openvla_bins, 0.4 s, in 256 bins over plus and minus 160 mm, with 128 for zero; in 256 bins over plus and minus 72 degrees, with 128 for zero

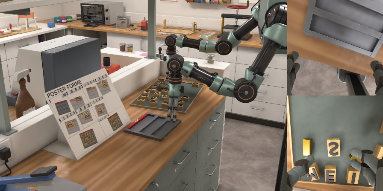R 168 -116 2213, 0 93 36, -21 35 -91, 66, tips 0 -47 146, 12 36 147, -12 36 147. L 140 79 1619, 0 93 36, 22 -35 91, 126, tips 0 75 145, 12 -74 147, -12 -74 147. Base. Camera 760, 0 -93 -36

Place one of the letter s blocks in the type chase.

129 127 132 128 128 128 85 128 138 128 128 124 128 128 124 128 128 128 128 128 128 128 255 128 128 128 128 128 128 128 128 128 128 128 128
